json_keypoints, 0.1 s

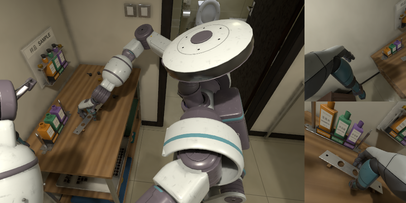R 705 -191 842, 3 -1 -100, 99 -15 3, 57, tips 21 20 153, 34 97 155, 9 97 155. L 608 307 1306, 0 0 -100, -100 0 0, 119, tips 21 14 152, 30 -130 154, 6 -130 154. Base. Camera 157 497 1761, 14 -70 -70, -98 -20 1
{"right": {"points": [702.0, -190.1, 961.5, 667.2, -185.1, 840.5, 743.1, -196.9, 842.6], "thumb": [21.2, 19.7, 153.5], "index": [33.7, 97.1, 154.8], "middle": [9.1, 96.7, 154.6]}, "left": {"points": [607.2, 307.5, 1426.2, 538.1, 307.1, 1306.0, 677.1, 307.4, 1306.4], "thumb": [21.5, 13.7, 151.9], "index": [29.9, -129.6, 153.6], "middle": [5.8, -130.1, 154.5]}, "base": [0.0, 0.0, 0.000]}

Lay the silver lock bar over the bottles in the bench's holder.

{"right": {"points": [702.7, -190.7, 965.1, 672.7, -186.5, 844.2, 739.6, -196.9, 846.1], "thumb": [21.2, 24.3, 153.5], "index": [33.7, 91.8, 154.8], "middle": [9.1, 92.3, 154.6]}, "left": {"points": [607.3, 307.2, 1426.6, 538.1, 306.9, 1306.4, 677.1, 307.1, 1306.8]}, "base": [-0.2, 0.0, 0.000]}
